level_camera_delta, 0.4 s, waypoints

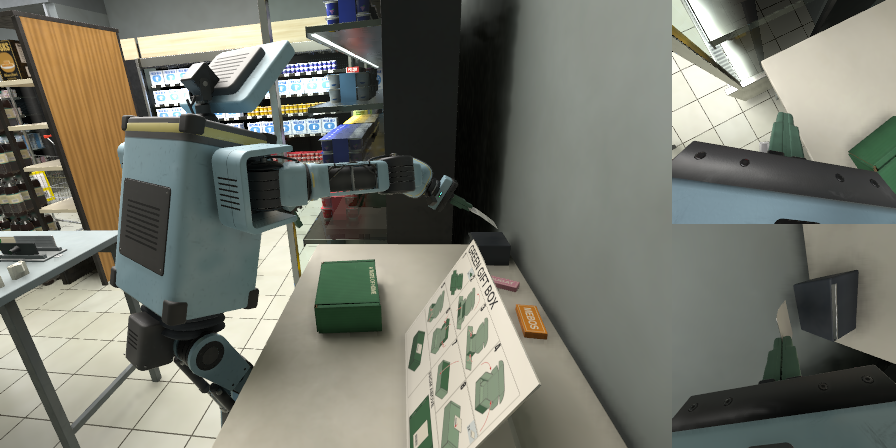R 414 413 1177, 86 49 -15, -49 87 9, 0. L -170 459 1249, 32 91 27, 65 0 -76, 0. Base. Camera 604, -3 35 94, 100 7 0

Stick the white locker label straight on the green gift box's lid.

R499492501500500500499 L500500500 B500500500
